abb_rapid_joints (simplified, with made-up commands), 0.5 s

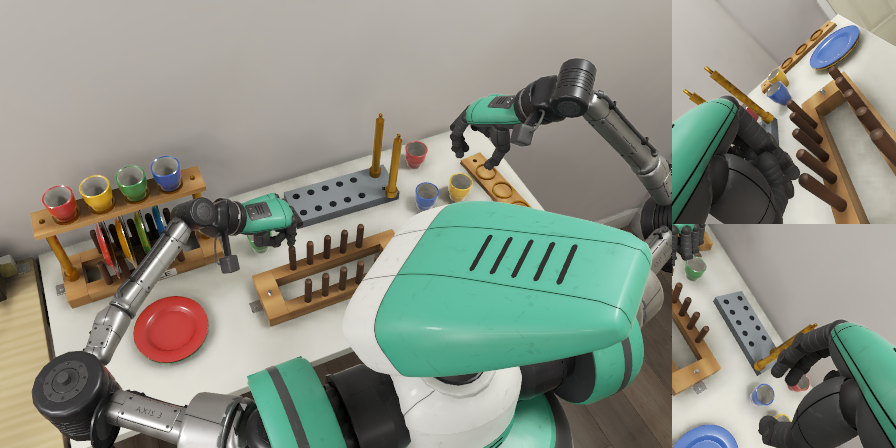R joints 70 71 -17 127 96 -98 23, 378 -238 1165, 0 0 -100, 88 48 0, 36, tips 15 22 124, 24 72 125, 7 72 125, -10 40 66, -22 39 59. L joints 85 57 -81 105 125 -51 -59, 470 70 962, 6 -31 -95, -1 95 -31, 0, tips 21 -44 81, 18 -47 124, 6 -44 75, -10 -40 66, -23 -39 60. Torso joints 238. Base. Camera -208 277 1946, 55 -25 -80, -39 -92 2
T_ROB_R: MoveAbsJ [69.8,71.3,-17.0,127.4,96.5,-98.0,23.1], v10, fine, tool0;
T_ROB_R: g_MoveTo 35.6;
T_ROB_R: Set_thumb [15.4,21.6,124.0];
T_ROB_R: Set_index [24.2,71.7,125.2];
T_ROB_R: Set_middle [6.6,72.5,124.8];
T_ROB_R: Set_ring [-9.5,40.1,65.9];
T_ROB_R: Set_little [-21.7,39.1,59.5];
T_ROB_L: MoveAbsJ [84.6,56.9,-80.9,104.6,124.9,-50.5,-58.7], v10, fine, tool0;
T_ROB_L: g_MoveTo 0.0;
T_ROB_L: Set_thumb [21.0,-43.9,80.7];
T_ROB_L: Set_index [17.7,-47.3,124.4];
T_ROB_L: Set_middle [6.2,-44.0,74.5];
T_ROB_L: Set_ring [-10.0,-40.1,66.2];
T_ROB_L: Set_little [-22.5,-38.9,59.7];
Set_torso [237.9];
Set_base [0.0,0.0,0.0];

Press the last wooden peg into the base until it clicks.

T_ROB_R: MoveAbsJ [70.1,70.8,-17.5,126.9,96.0,-98.1,22.9], v10, fine, tool0;
T_ROB_R: Set_thumb [15.3,21.7,124.0];
T_ROB_R: Set_middle [6.6,72.5,124.7];
T_ROB_R: Set_ring [-9.6,40.3,65.9];
T_ROB_R: Set_little [-21.5,39.4,59.4];
T_ROB_L: MoveAbsJ [81.2,54.9,-81.5,102.7,123.6,-48.3,-61.1], v60, fine, tool0;
T_ROB_L: Set_thumb [21.0,-44.1,80.7];
T_ROB_L: Set_index [16.7,-48.4,124.4];
T_ROB_L: Set_middle [6.0,-43.5,75.1];
T_ROB_L: Set_little [-22.6,-38.2,59.7];
Set_base [0.1,0.0,0.0];
